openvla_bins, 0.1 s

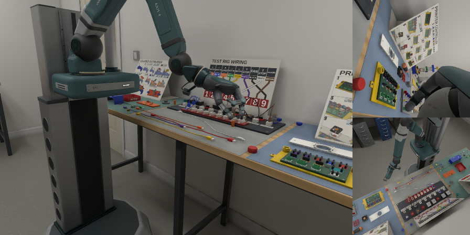R 179 -12 652, 28 89 -35, 96 -25 13, 8, tips 15 30 125, 15 64 125, 6 43 74. Base. Camera 297, 3 -96 -27

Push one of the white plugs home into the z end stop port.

134 127 141 120 116 127 21 128 128 128 128 128 128 128 128 128 128 128 128
